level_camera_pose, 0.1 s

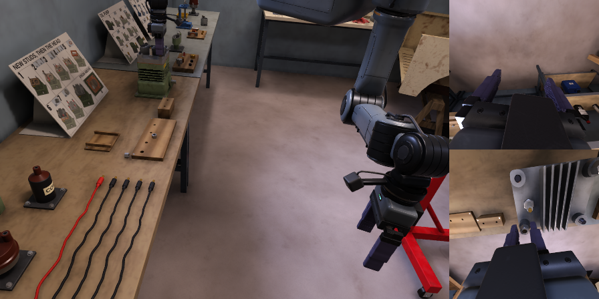R -251 455 1399, 0 100 0, -2 0 100, 26. L 324 481 408, -11 99 -6, -26 -9 -96, 94. Base. Camera 673, 5 57 82, 100 -8 0
R437614600500600500498500600026 L581620352489599494474491404094 B500500500

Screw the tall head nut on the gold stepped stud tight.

R437614600500600500452500588026
